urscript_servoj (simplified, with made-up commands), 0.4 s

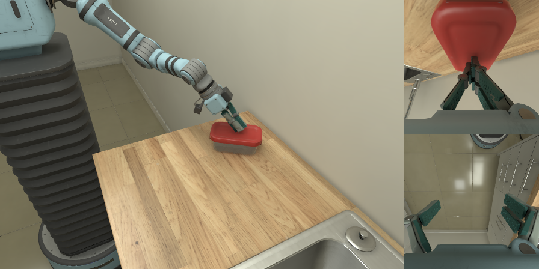R joints 70 0 45 0 -115 0, 551 -214 217, 0 0 -100, 0 100 0, 120. L joints 26 39 68 8 -69 44, 479 581 90, 37 51 -77, -81 58 -1, 0. Torso joints 488. Camera 1077 155 621, -71 35 -62, 44 90 1
right: servoj([1.2169, -0.0005, 0.7894, -0.0008, -2.0072, -0.0003])
right: rq_move(0)
left: servoj([0.4559, 0.6728, 1.1951, 0.1469, -1.2063, 0.7694])
left: rq_move(255)
set_torso([0.488])

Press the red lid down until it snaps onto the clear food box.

right: servoj([1.2267, -0.0036, 0.7676, -0.0033, -1.9966, 0.0017])
left: servoj([0.4636, 0.6685, 1.1790, 0.1522, -1.2093, 0.7614])
